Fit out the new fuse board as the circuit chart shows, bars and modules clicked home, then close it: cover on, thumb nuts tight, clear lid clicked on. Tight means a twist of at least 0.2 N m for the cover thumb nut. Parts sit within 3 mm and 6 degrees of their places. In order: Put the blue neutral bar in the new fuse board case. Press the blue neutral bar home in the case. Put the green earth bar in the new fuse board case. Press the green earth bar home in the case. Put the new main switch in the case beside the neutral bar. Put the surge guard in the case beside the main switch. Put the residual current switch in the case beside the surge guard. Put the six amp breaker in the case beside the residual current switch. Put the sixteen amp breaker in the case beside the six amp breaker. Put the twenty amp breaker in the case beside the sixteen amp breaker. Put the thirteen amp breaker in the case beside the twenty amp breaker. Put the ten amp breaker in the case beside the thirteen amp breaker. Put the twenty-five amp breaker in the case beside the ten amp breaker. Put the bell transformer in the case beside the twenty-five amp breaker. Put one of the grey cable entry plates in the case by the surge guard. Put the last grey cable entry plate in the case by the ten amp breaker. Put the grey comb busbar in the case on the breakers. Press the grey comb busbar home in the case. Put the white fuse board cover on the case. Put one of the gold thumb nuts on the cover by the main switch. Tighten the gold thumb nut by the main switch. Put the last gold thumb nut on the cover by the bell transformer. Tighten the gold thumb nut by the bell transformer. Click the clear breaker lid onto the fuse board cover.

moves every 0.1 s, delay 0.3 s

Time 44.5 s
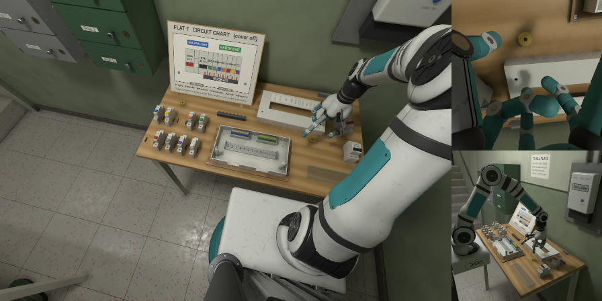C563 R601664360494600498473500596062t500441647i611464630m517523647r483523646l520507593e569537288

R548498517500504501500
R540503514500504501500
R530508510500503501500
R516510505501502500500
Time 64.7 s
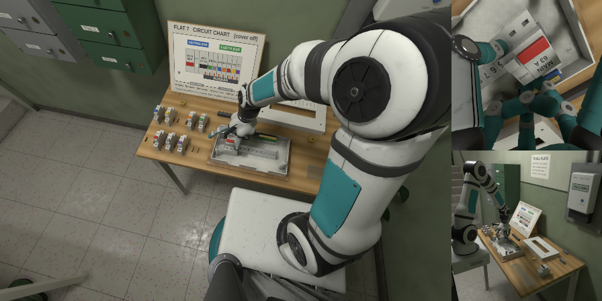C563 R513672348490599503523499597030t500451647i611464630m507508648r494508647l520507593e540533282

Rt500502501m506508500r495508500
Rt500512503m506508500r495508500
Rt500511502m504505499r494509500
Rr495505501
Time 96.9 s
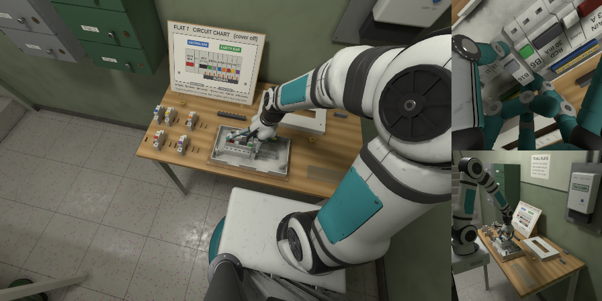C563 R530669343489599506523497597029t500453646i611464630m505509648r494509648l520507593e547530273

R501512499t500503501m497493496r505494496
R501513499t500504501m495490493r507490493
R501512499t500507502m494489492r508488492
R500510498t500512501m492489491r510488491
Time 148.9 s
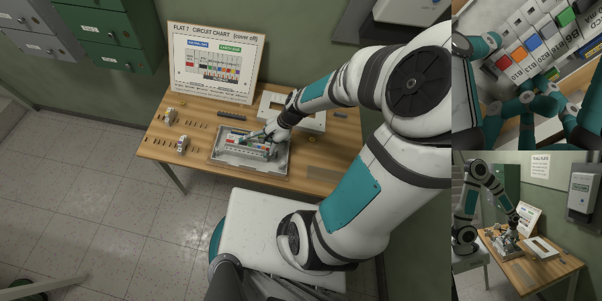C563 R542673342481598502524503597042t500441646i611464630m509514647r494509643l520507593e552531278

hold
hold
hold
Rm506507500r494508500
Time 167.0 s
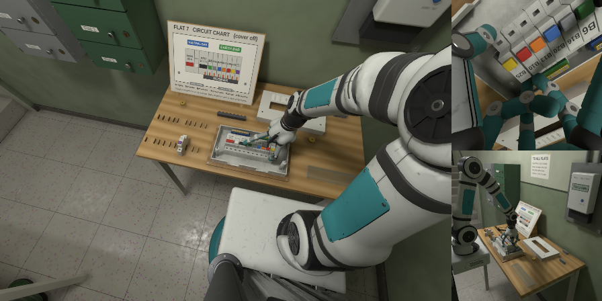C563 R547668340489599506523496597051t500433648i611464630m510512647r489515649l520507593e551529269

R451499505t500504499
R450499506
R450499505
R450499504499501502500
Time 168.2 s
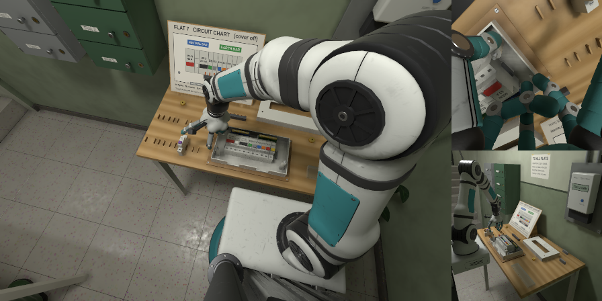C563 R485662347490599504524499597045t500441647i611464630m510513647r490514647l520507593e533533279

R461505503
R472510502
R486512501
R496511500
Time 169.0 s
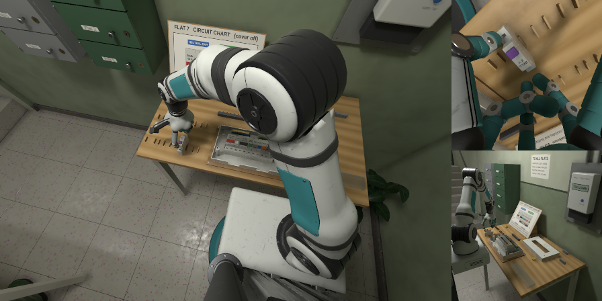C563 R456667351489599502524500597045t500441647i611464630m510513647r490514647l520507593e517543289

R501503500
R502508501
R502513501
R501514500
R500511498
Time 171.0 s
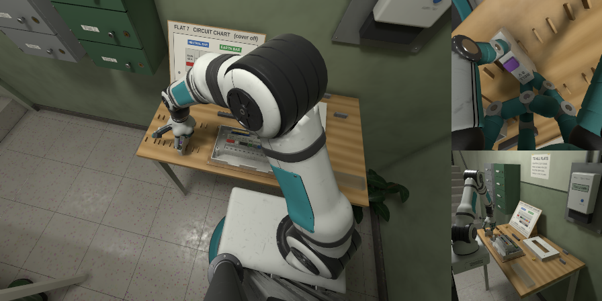C563 R455675351489599503524500597030t500452648i611464630m506508648r493508648l520507593e514546292

hold
hold
hold
R501489499t500503501m497494496r504494496
R501477499t500505501m495492494r506491494
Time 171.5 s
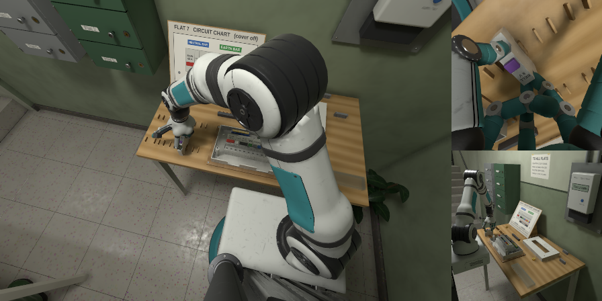C563 R455675351489599503524500597028t500453647i611464630m506508648r494508648l520507593e514546292

R501465499t500507501m494490493r507488491
R504458498t500512498m492490491r506491493
R516458497t500517496m490489490r506494495
R529464496t500521493m488489490r508493495
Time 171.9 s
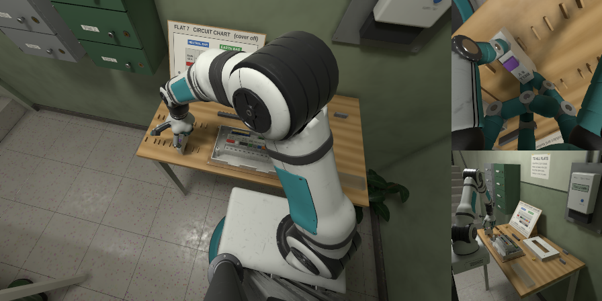C563 R456669351489599503524500597030t500450648i611464630m506507647r494507647l520507593e516544290

R541476495
R547487494
R550493493t500503499m499495498r505495497
R551494493t500504499m498492496r508492494
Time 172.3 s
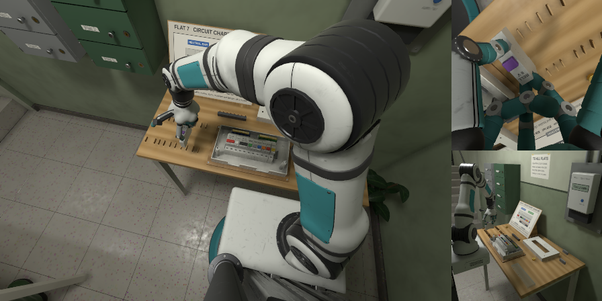C563 R464653350488599503524500597029t500452648i611464630m505508646r493508647l520507593e525537282

R551494493t500507499m497488494r511488491
R550494493t500511498m493486492r507493494
R550494494t500515497m490485490r505493495
R551494494t500520495m487486488r506492493
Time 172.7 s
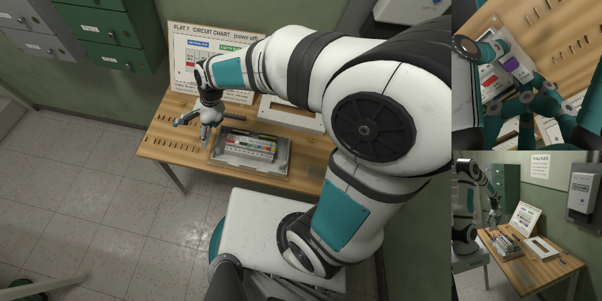C563 R486650347488599503524500597030t500451647i611464630m507508647r494508647l520507593e536531274

R551494494
R551494493
R551494493
R551494494
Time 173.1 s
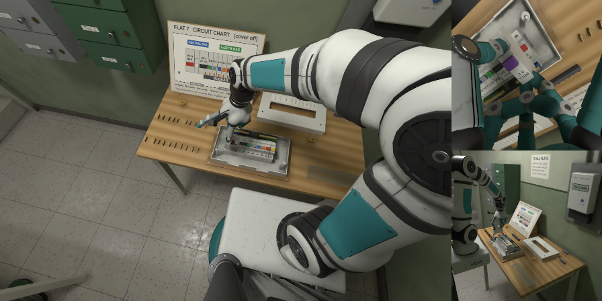C563 R508648344488599503524500597028t500451647i611464630m505506647r494507647l520507593e545528265

R551494494
R550494494
R550497494
R549502494
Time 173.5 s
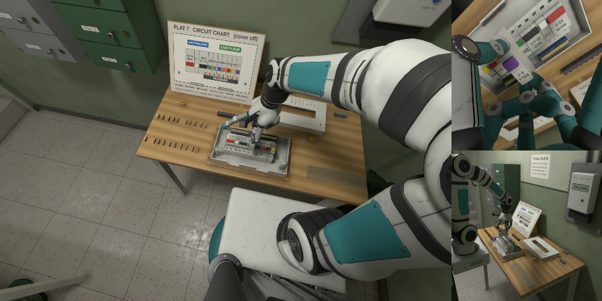C563 R530645341488599503524500597028t500451647i611464630m505507647r493507647l520507593e550527257

R539518495
R526534497
R513537499
R504531499
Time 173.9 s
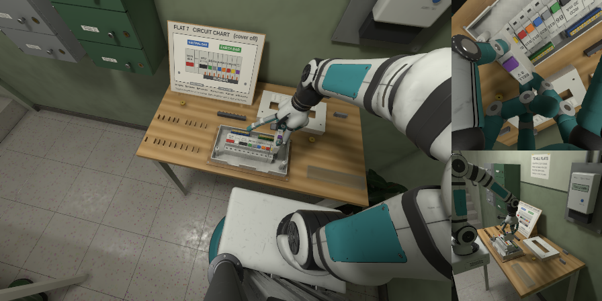C563 R550646339488599503524500597028t500451647i611464630m505507647r493507647l520507593e551527252

R501522500
R501514499
R501506499
hold
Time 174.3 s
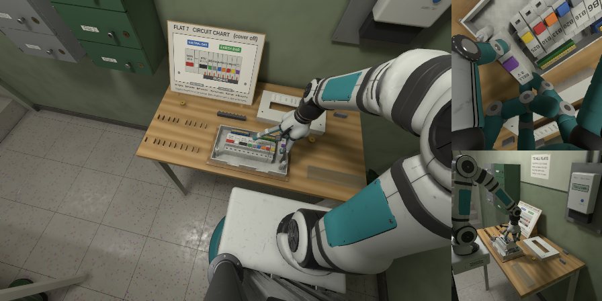C563 R555661338488599502524500597028t500451647i611464630m505507647r493507647l520507593e552528263

hold
R496501500500499501500
R492503501499498502500
R493504501499498501500
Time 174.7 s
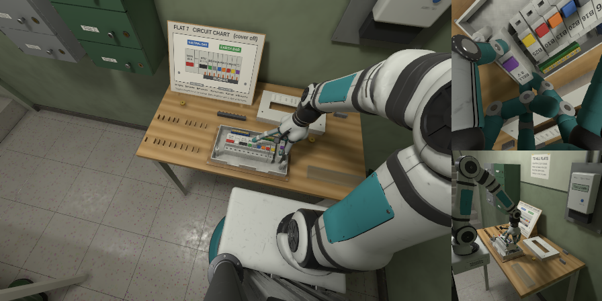C563 R555664338489599503524500597028t500451647i611464630m505507647r493507647l520507593e553528266

R497504500
R499504500
R500505499
R500507499
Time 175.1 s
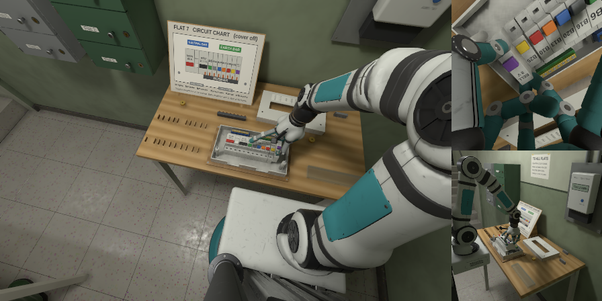C563 R552665339488599501521501598028t500451647i611464630m505507647r493507647l520507593e553529269

R501508499
R501508499
R501508499
R501508499
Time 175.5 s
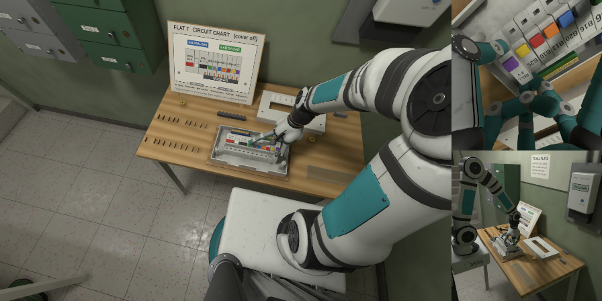C563 R552669339488599501521501598028t500451647i611464630m504507647r493507647l520507593e553529271

R501510499t500505499m499498498r504498498
R501512500t500509499m498497498r503498499
R500512500t500513498m497496497
R500510499t500518496r504498499
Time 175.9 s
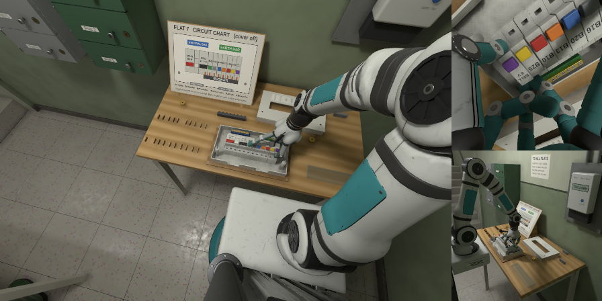C563 R552672339487599501521501598028t500451647i611464630m505506646r493507646l520507593e553530275

R500509499t500523495m497498499r507498500
R500504499t500528493m497499499r509497499
R500499499
R499499500t500505499r502498498
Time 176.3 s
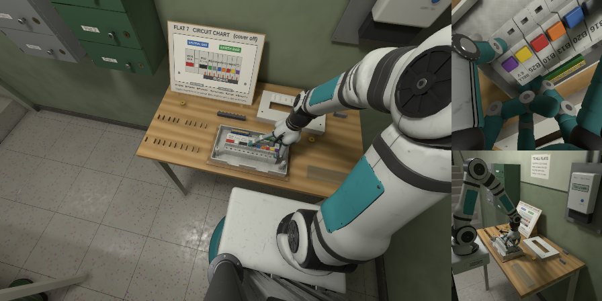C563 R552673340487599501522502598029t500450647i611464630m506506646r494506645l520507593e553531277

R500501500t500504499m493491494r502494496
Rt500504497m491486490r501492495
R500501499t500506497r504490493
Rt500491499m496495496r501495496
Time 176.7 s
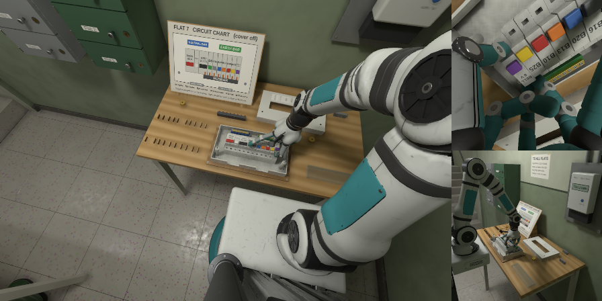C563 R552672339488599501522501598031t500454647i611464630m507511649r494510649l520507593e553530275

Rt500481500m498498498r500498497
Rt500473499m500501499r500501499
Rt500471498m501503501r501503501
Rt500490500m502503501r500503502
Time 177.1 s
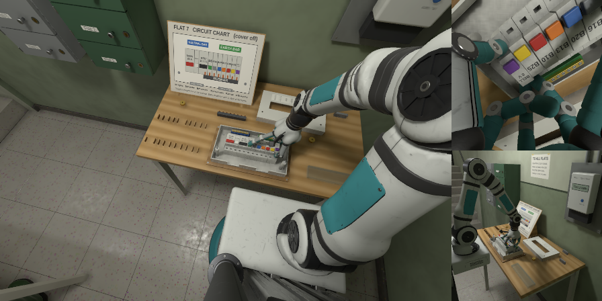C563 R552672340487599501521501598031t500449646i611464630m505508646r492507647l520507593e553530275

Rt500510502m503503501r499503501
Rt500518502r499504501
Rt500514501r498506500
Rt500507500r498507500
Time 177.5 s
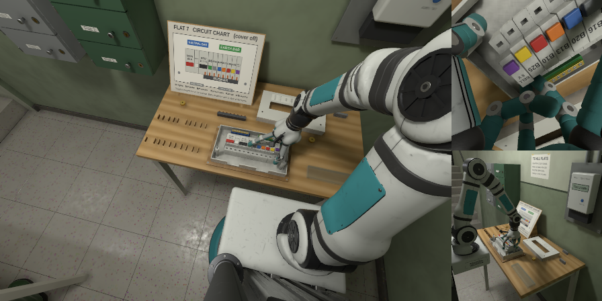C563 R552672339487599501521501598053t500422645i611464630m507511647r492510647l520507593e553530275

Rt500503500
Rr499501501
Rr501497501
R501500499r501495501
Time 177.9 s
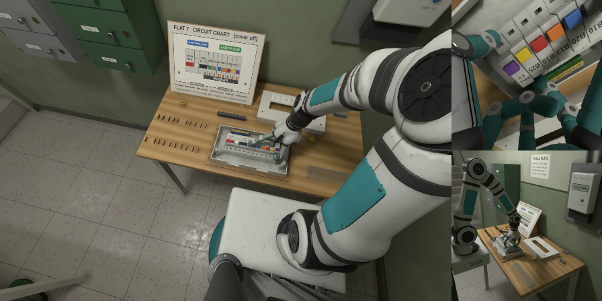C563 R552672339487599501521501598047t500439647i611464630m508513648r491515647l520507593e553530275

R501499499501500500500r502492500
R500494499507501498500r502490498
R499490499513502496500r502490497
R499493498510502497500r500500499
R500500498r499506500
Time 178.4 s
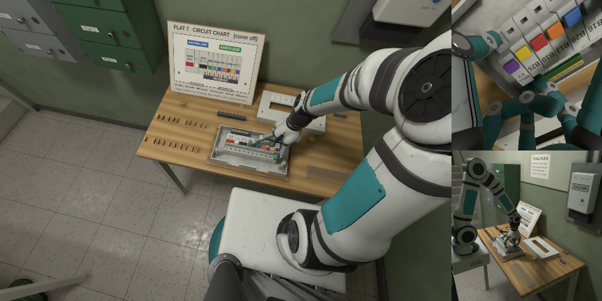C563 R552672339488599502521501598045t500440647i611464630m509513648r491513648l520507593e553530275

R501503500r498510501
R501503500m501500499r497510500
Rt500502500r499503500
Rt500503499r500498499
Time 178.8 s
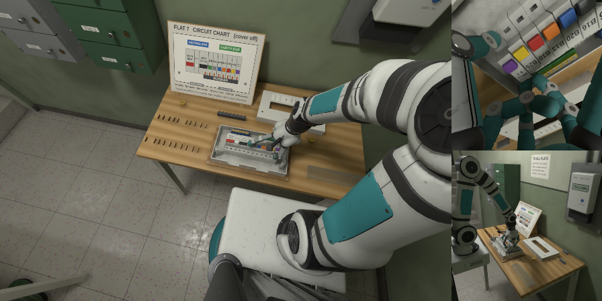C563 R552670340492599515523488596042t500440647i611464630m509513648r492510647l520507593e552528268

Rt500503499r501496500
hold
Rt500503500
R501501500t500504501r500499500
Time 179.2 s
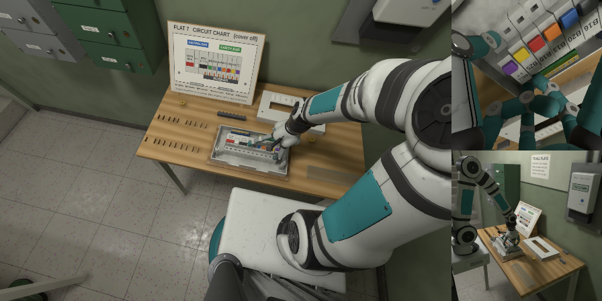C563 R552671340492599514523488597047t500440647i611464630m509512647r490516647l520507593e552529269

R501502500
Rt500504502
hold
hold
R501503501t500503501
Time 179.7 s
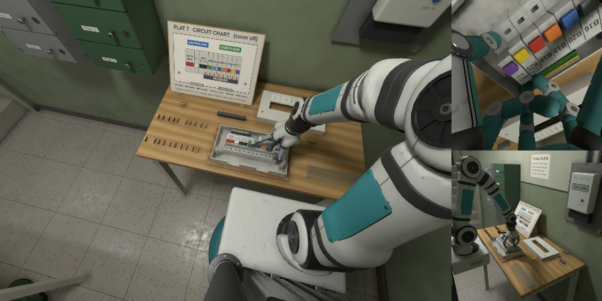C563 R552671340492599514524489597045t500441646i611464630m509513647r490513647l520507593e552529269

R501504501t500502500
Rt500502499
Rt500503497
Rt500504496
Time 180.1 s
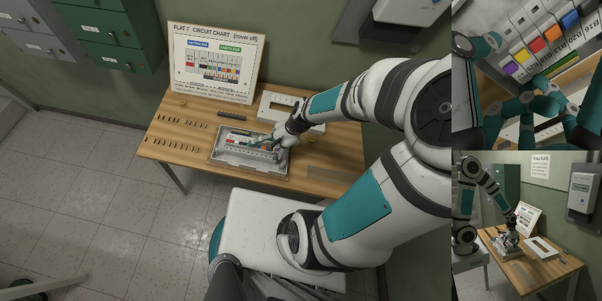C563 R552671340491599513524489597045t500441648i611464630m509513647r490513647l520507593e552529269

Rt500505497
Rt500507499
Rt500508502
Rt500509504
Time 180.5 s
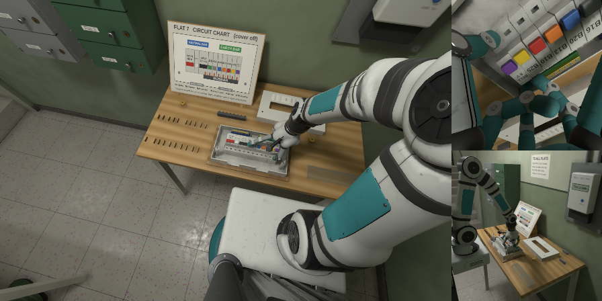C563 R552672340491599513524489596046t500439645i611464630m509513647r490513647l520507593e552529270

Rt500510505
Rt500511504
Rt500510502
Rt500509499
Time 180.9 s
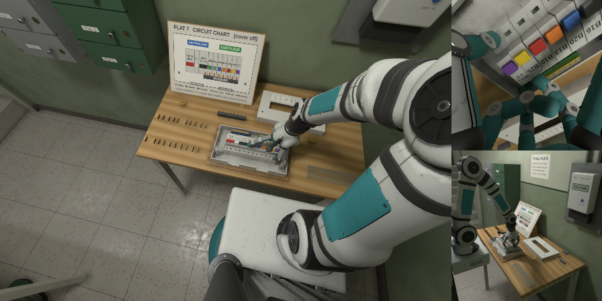C563 R552672340491599514524489596045t500440646i611464630m509513647r490513647l520507593e552529270

Rt500508495
R502501503t500504493
R502497503t500502492
R501493502t500504493
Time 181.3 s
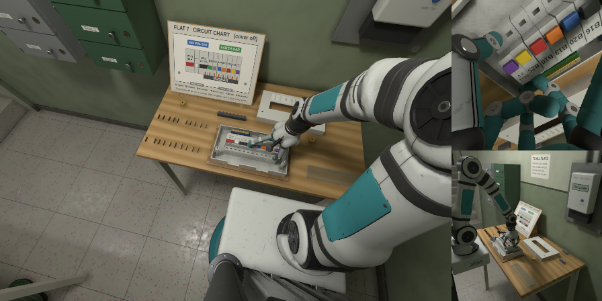C563 R552671339491599512524490597044t500442650i611464630m509513647r490513647l520507593e552529270

R501492500t500502498
R501495499t500498504
Rt500497506
Rt500497505
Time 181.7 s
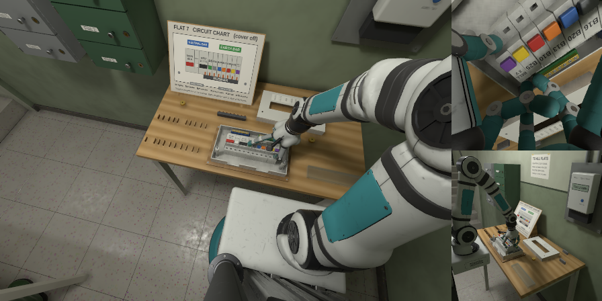C563 R552670340492599514524488596042t500444641i611464630m509513647r490513647l520507593e552528268

hold
R501498499
R501489499
R502479502
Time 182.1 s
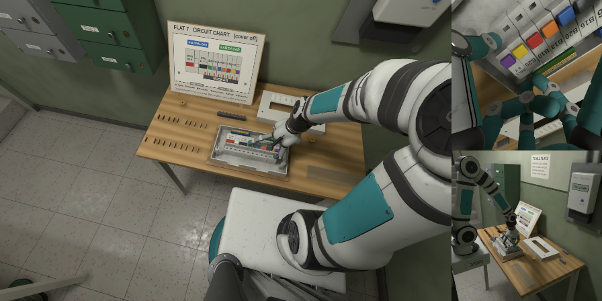C563 R552669340492599515523488596044t500441646i611464630m509513647r490513647l520507593e552528267

R506476513
R511480526
R516490537
R519499544
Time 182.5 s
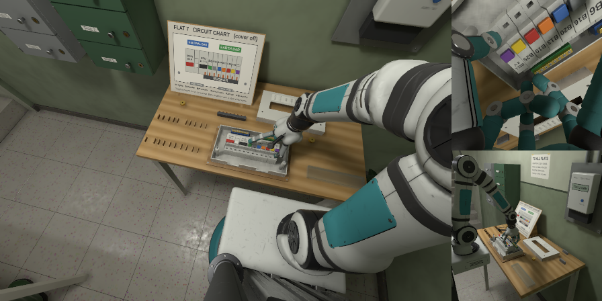C563 R552665340492599515523488596045t500441647i611464630m509513647r490513647l520507593e552528263

R519504545
R518504544
R515504536
R512505528
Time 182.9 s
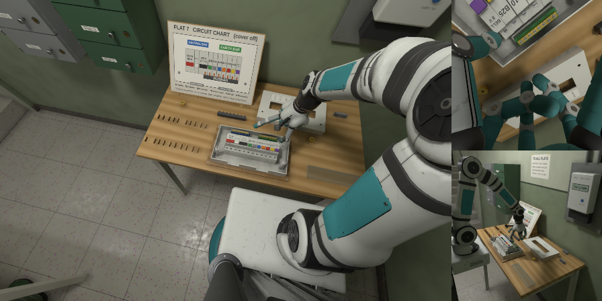C563 R558660355492599514523488597045t500441647i611464630m509513647r490513647l520507593e554529272

R508506517
R505506508
R502504502
hold
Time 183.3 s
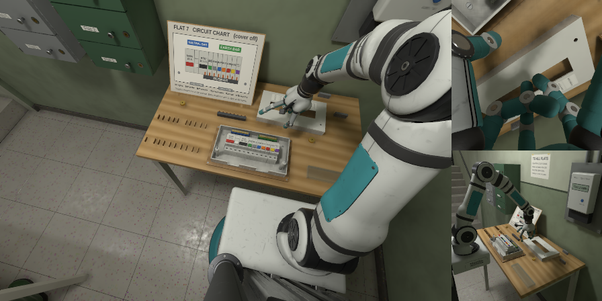C563 R565662372491599514523488597045t500441647i611464630m509513647r490513647l520507593e557535286

hold
hold
Rt500512500i498501502m505508500r498503499l499499510
Rt500526501i485505512l495498515
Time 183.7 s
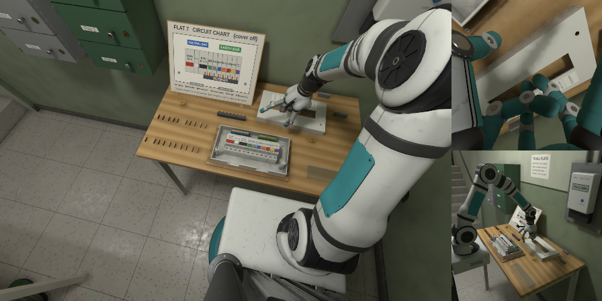C563 R566664374492599514523488596045t500441647i611464630m509513647r490513647l520507593e558536289

Rt500525500i481506513m505508500l492497517
Rt500518499i480506512m506508499l491497517
Ri479507510m507509499l489497516
Ri479507508m507510500l488496515
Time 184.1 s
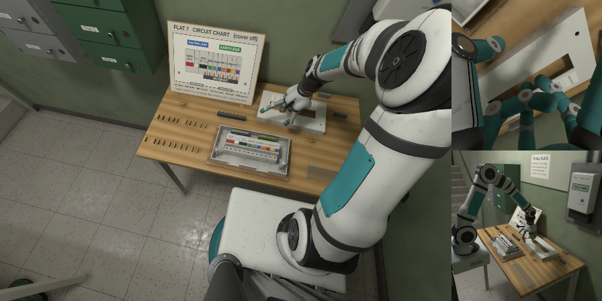C563 R566664374492599514523488596042t500452647i608465632m512517646r489515646l519506601e558536289

Ri478507507m509512501l487496515
Ri478507505m507510501l486495514
Ri478507503l484495513
Ri478507501l483495512
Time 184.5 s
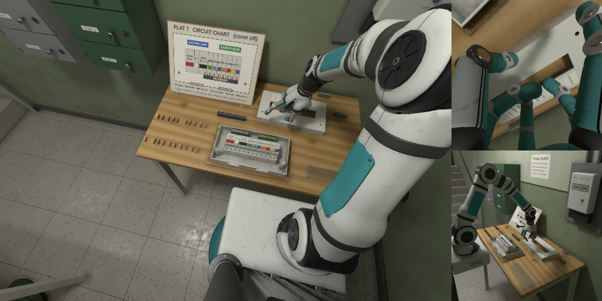C563 R566664374492599514523488596039t500469647i582473647m519527646r488516646l507502621e558536289

Ri478507499m501501500l482494510
Ri478507498l483494508
Ri482506496l484495505
Ri486504496l484495504
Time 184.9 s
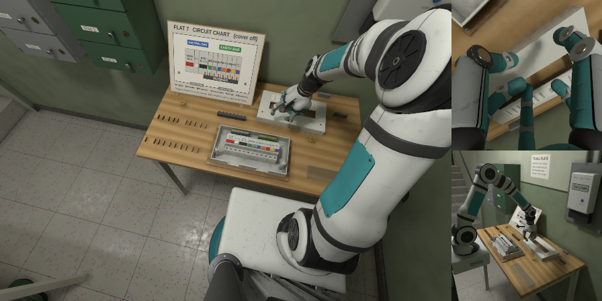C563 R566664374492599514523488596047t500470647i556482652m526536646r488516646l490497637e558536289

Rl485495502
Ri496501498l487496501
hold
Rr505493500
